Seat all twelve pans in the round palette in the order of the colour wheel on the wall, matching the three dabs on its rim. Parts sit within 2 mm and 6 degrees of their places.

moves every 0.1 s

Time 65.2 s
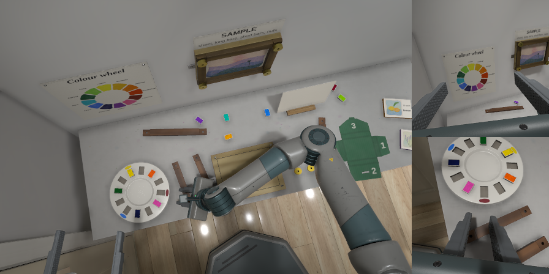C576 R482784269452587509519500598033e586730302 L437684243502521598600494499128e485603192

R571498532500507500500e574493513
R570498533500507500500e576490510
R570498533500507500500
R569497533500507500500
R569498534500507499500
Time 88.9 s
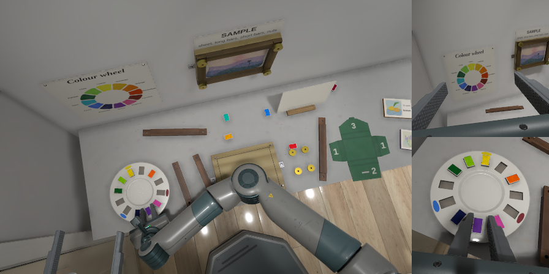C576 R449791258476585547589500546026e535728273 L436685243502521598600494499128e485603193

R546475520499503500512e529483536
R559479526499504500500e538476544
R567485530499504500500e543471546
R570490531499505499500
R572493531499505499500
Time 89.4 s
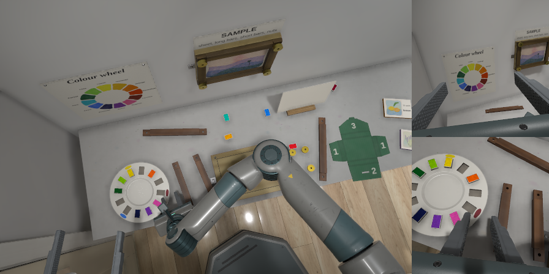C576 R472784268477585548591501542038e550720289 L437684243502521598600494499128e485603192

R573495531499505498500
R573496532499505499500
R573497532499505499500e565495531
R573498532498505499500e568493528
R573498531498504499500
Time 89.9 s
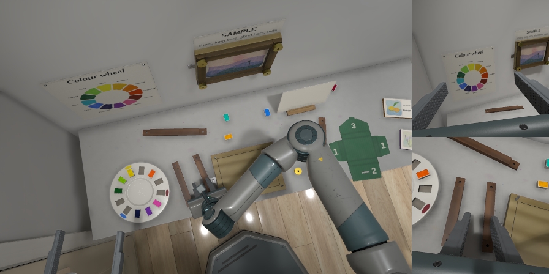C576 R500783281481586548593501536038e574718302 L437684243502521598600494499128e485603192

R573498531499504499500
R572499531499504499500
R572500531499505498500e577491513
R572500531499505499500e579489508
R571500531499505499500e582487504
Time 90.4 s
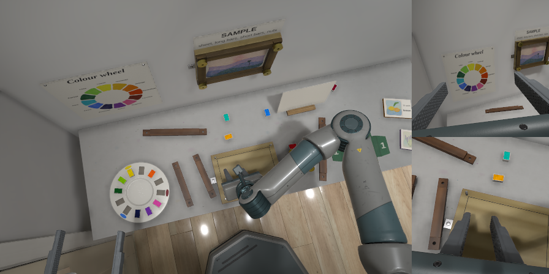C576 R528783293484587547595501531038e605715309 L437684243502521598600494499128e485603192

R571500531499505499500e583489498
R571500531499505499500e585487493
R571501530499505499500e587493486
R571502530499504499500e587492480
R571503530499504499500e585492474
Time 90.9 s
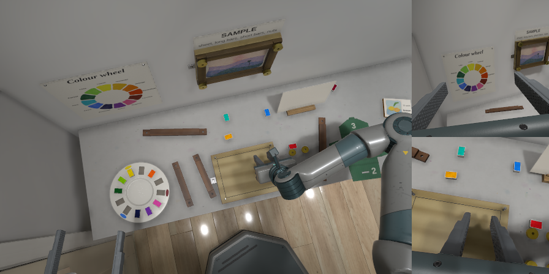C576 R556784306488588546597500525038e639711306 L437684243502521598600494499128e485603192

R571503531499504499500e582487470
R570505531499505500500e577485466
R566509528499505500500e567486466
R559514525499505500500
R545517518499504499500
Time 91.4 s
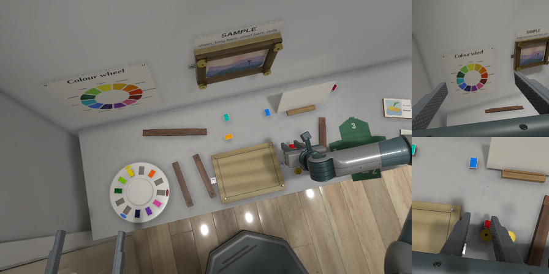C576 R582788317491589545598501519038e668706293 L437684243502521598600495499128e485603193

R528519511499503499500
R514516506
R505510502500501500500
hold
hold
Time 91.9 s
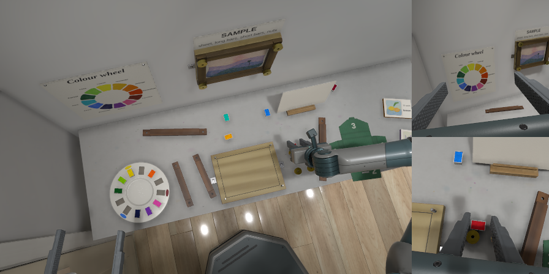C576 R587793320492589545599500517038e673707289 L437684243502521598600494499128e485603193

hold
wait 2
R498499498
hold
R498499497
hold
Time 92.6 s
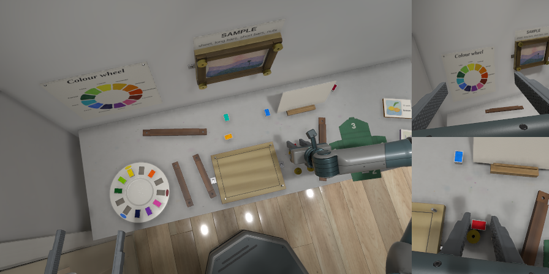C576 R587793319492589545599500517038e673707290 L437684243502521598600495499128e485603193

R499499498
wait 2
R499504499
R499509499500499500500
R499512499
R500512499
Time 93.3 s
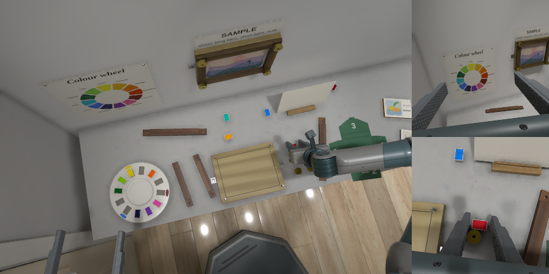C576 R587795319492589545598500517038e672708290 L437684243502521598600495499128e485603192

R500509499
R500507499
hold
hold
hold
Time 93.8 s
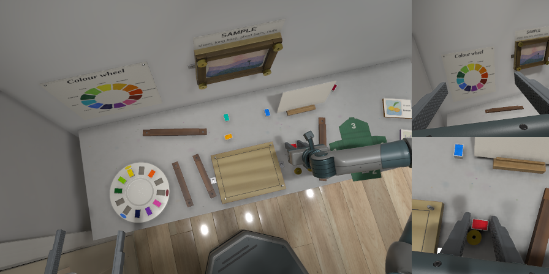C576 R587798319492589545598500518038e672709290 L437684243502521598600495499128e485603192

R500499499501500500487
hold
hold
hold
R500497499
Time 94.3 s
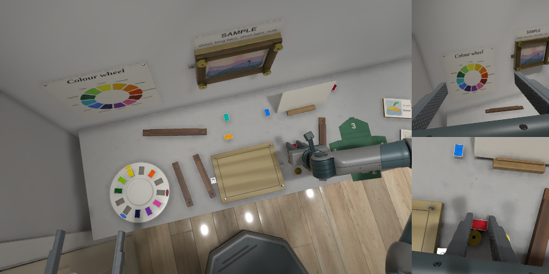C576 R587798319492589545598500518029e672709290 L437684243502521598600495499128e485603192

R499490499500500500495
R497480500
R489468504500498500500
R477459509500497500500e487486511
R460460512500496499500e470488522
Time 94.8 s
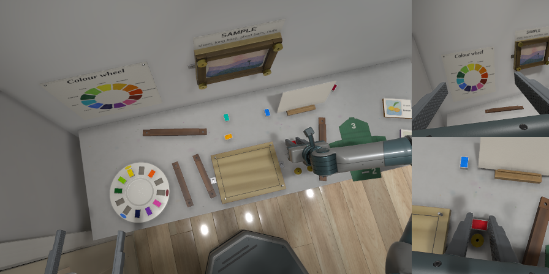C576 R583789321491589545598501520029e672707291 L437684243502521598600495499128e485603192

R445466512500496499500e453492530
R434475510500496499500e441497534
R428482506500496500500
R426487501500496500500
R425490497501496501500
